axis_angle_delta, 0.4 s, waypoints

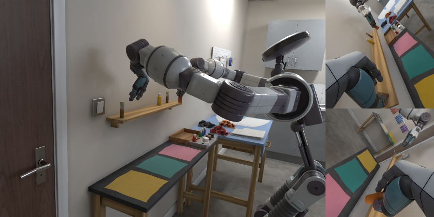R 696 -51 1214, 37 4 -93, -11 99 0, 19, tips 22 38 153, 30 78 154, 6 78 155. L 706 518 1256, 36 6 -93, -16 99 0, 38, tips 21 -28 154, 30 -87 155, 6 -87 155. Base. Camera 51 1520 1437, 44 -88 -19, -89 -46 6

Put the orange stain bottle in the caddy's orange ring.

right position: -2.9 -3.5 -3.0; rotation: 0.02 0.02 -1.00 14.7; gripper: 0.5; thumb: 0.0 1.1 -0.3; index: 0.0 -0.6 -0.2; middle: 0.0 -0.5 -0.2
left position: 0.0 0.0 0.1; rotation: 0.82 -0.37 0.44 0.1; gripper: 3.8; thumb: 0.0 0.0 0.0; index: 0.0 0.0 0.0; middle: 0.0 0.0 0.0
base: 0.0 0.0 0.0
